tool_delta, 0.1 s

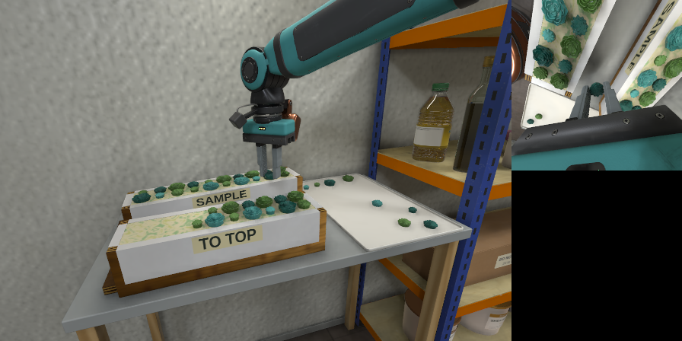R 23 196 552, 1 100 0, -83 1 56, 25. Camera 334, -2 33 94, 100 5 0

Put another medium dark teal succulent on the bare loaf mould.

R564523499499501499498
